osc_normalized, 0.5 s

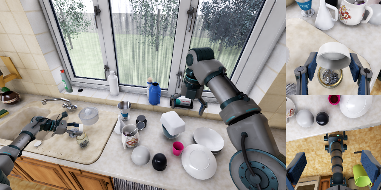R 522 25 465, 0 0 -100, 0 -100 0, 96. L 447 621 165, 58 -56 -59, -70 -71 -1, 58. Base. Camera 75 40 832, 76 30 -58, 37 -93 0

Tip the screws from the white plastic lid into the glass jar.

[0.000, 0.000, 0.000, 0.000, 0.000, 0.000, -1.00, -0.078, 0.134, -0.020, 0.000, 0.000, 0.000, -0.01, 0.000, 0.000, 0.000]
